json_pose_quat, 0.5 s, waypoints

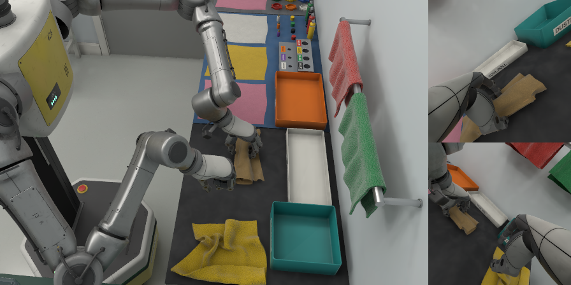R 573 -170 142, 5 1 -100, 97 23 5, 24, tips 14 23 134, 16 78 135, 7 47 81, -11 43 71. L 636 43 21, 2 0 -100, -100 2 -2, 39, tips 14 -24 133, 25 -79 135, 7 -79 135, -11 -76 131. Base. Camera 608 -766 1036, -5 64 -77, 100 7 0
{"right": {"position": [0.573, -0.170, 0.142], "rotation": [0.016, 0.618, 0.786, 0.019], "gripper": 0.024, "thumb": [0.014, 0.023, 0.134], "index": [0.016, 0.078, 0.135], "middle": [0.007, 0.047, 0.081], "ring": [-0.011, 0.043, 0.071]}, "left": {"position": [0.636, 0.043, 0.021], "rotation": [0.007, -0.700, 0.714, -0.006], "gripper": 0.039, "thumb": [0.014, -0.024, 0.133], "index": [0.025, -0.079, 0.135], "middle": [0.007, -0.079, 0.135], "ring": [-0.011, -0.076, 0.131]}, "base": [0.000, 0.000, 0.000]}

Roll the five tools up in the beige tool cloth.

{"right": {"gripper": 0.023, "ring": [-0.011, 0.044, 0.071]}, "left": {"position": [0.635, 0.044, 0.017], "rotation": [0.008, -0.700, 0.714, -0.006], "gripper": 0.026, "thumb": [0.015, -0.032, 0.133], "index": [0.025, -0.073, 0.134], "middle": [0.007, -0.076, 0.135], "ring": [-0.011, -0.077, 0.132]}}
